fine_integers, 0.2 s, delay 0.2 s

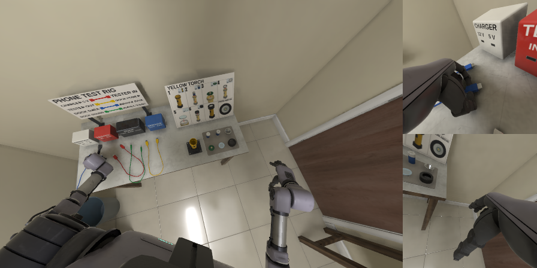R 383 -325 132, 0 0 -100, 100 0 0, 96, tips 15 -12 123, 26 105 124, 5 106 125, -16 106 122, -40 102 103. L 179 694 -4, 18 7 -98, 35 -94 0, 4, tips 16 -32 107, 22 -59 109, 5 -44 72, -11 -40 64, -27 -37 57. Base. Head 17 69. Camera 214 17 876, 35 11 -93, 30 -96 0
38301,-32530,13222,-22205,-22206,0,9600,1502,-1199,12308,2592,10543,12444,500,10620,12530,-1610,10619,12174,-3972,10203,10318,17902,69428,-375,-30417,-5411,-2962,426,1571,-3209,10711,2196,-5873,10854,500,-4396,7171,-1136,-4011,6354,-2705,-3743,5720,0,0,0,3002,11981

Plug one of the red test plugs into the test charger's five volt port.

38280,-32541,13220,-22205,-22207,3,9600,1500,-1194,12310,2592,10539,12445,500,10616,12531,-1610,10615,12175,-3972,10200,10320,17740,70002,1525,-30329,-5751,-2937,0,1847,-4999,9907,2096,-4135,9861,500,-4402,6673,-1140,-4065,5859,-2707,-3742,5411,-31,10,2,2994,11974
